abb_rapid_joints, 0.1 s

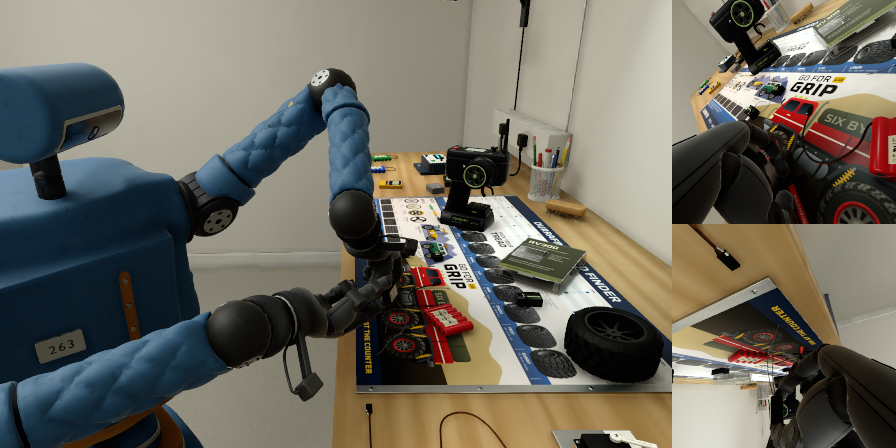R joints 97 -1 -84 77 -53 23 -6, 536 289 1008, 32 90 29, -54 42 -73, 10, tips 12 29 123, 25 65 125, 6 45 63, -14 42 57. L joints -16 136 20 121 105 -92 160, 428 416 901, 0 0 -100, 40 -92 0, 5, tips 17 -31 108, 25 -61 109, 6 -44 75, -13 -40 66. Torso joints 208. Camera 907 -133 1333, -69 63 -37, 68 73 -3
T_ROB_R: MoveAbsJ [97.3,-1.2,-84.4,77.5,-52.9,22.6,-5.7], vmax, fine, tool0;
T_ROB_R: g_MoveTo 9.7;
T_ROB_R: Set_thumb [11.7,28.9,122.6];
T_ROB_R: Set_index [25.2,65.5,124.7];
T_ROB_R: Set_middle [5.6,44.8,63.1];
T_ROB_R: Set_ring [-13.5,42.5,56.8];
T_ROB_L: MoveAbsJ [-16.2,135.6,20.2,121.2,104.7,-92.3,160.0], vmax, fine, tool0;
T_ROB_L: g_MoveTo 5.2;
T_ROB_L: Set_thumb [17.2,-30.8,107.8];
T_ROB_L: Set_index [25.3,-61.4,109.3];
T_ROB_L: Set_middle [5.6,-43.6,74.5];
T_ROB_L: Set_ring [-13.1,-40.3,66.4];
Set_torso [208.3];

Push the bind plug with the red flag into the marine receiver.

T_ROB_R: g_MoveTo 0.0;
T_ROB_R: Set_thumb [18.8,52.8,114.7];
T_ROB_R: Set_index [23.3,40.4,114.6];
T_ROB_R: Set_middle [5.6,44.8,63.0];
T_ROB_R: Set_ring [-13.3,41.7,57.5];
T_ROB_L: MoveAbsJ [-16.3,135.6,20.2,121.2,104.7,-92.3,160.0], vmax, fine, tool0;
T_ROB_L: g_MoveTo 2.8;
T_ROB_L: Set_thumb [17.3,-32.9,107.7];
T_ROB_L: Set_index [25.3,-58.4,109.2];
T_ROB_L: Set_middle [5.6,-44.0,73.8];
T_ROB_L: Set_ring [-13.3,-40.4,65.6];
